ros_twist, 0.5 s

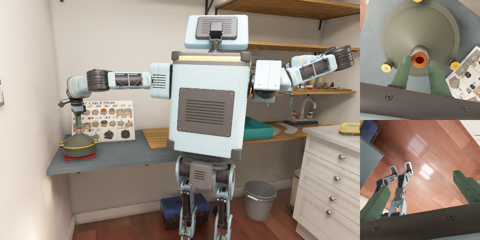R 326 -347 1118, 0 0 -100, 0 -100 0, 110. L -90 760 984, 0 0 -100, 61 79 0, 31. Base. Camera -1109 -191 1359, 92 30 -25, 31 -95 3

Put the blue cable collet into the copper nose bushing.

right_twist: {linear: {x: 0.000, y: 0.000, z: 0.000}, angular: {x: 0.00, y: 0.00, z: 0.00}}
right_gripper: {position: 0.110}
left_twist: {linear: {x: 0.105, y: -0.111, z: 0.071}, angular: {x: -0.01, y: 0.00, z: -0.13}}
left_gripper: {position: 0.038}
cmd_vel: {linear: {x: 0.000, y: 0.000}, angular: {z: 0.000}}
